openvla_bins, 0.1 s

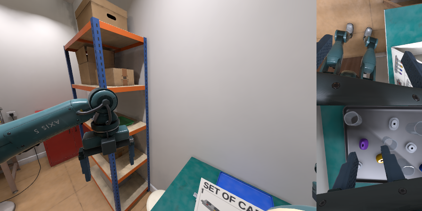R 660 436 393, 22 97 12, -44 21 -87, 37. L -142 188 322, 0 97 24, 88 -11 46, 110. Base. Camera 632, 0 -97 -24

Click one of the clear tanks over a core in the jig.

144 131 127 125 140 126 86 128 128 128 128 128 128 255 128 128 128
